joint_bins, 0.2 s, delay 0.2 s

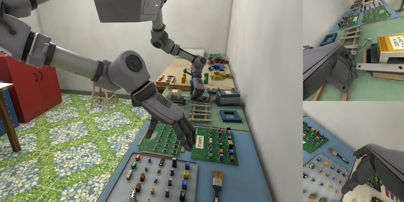R joints -66 53 136 -17 -39 66, 219 -351 1000, 0 0 -100, 100 0 0, 96, tips 15 -12 123, 26 105 124, 5 106 125, -16 106 122, -40 102 103. L joints -14 40 75 83 -72 -81, 227 441 799, -26 -9 -96, -49 87 5, 0, tips 15 -38 109, 21 -50 110, 5 -43 74, -11 -40 66, -27 -37 59. Torso joints 618. Base. Camera 302 -812 1316, -25 88 -40, 96 27 -2

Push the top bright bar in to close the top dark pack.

128 127 128 129 128 127 255 128 128 128 128 128 128 128 128 128 128 128 128 128 128 128 118 132 133 134 134 126 0 129 128 127 128 130 127 128 128 128 128 128 128 128 128 128 128 128 128 128
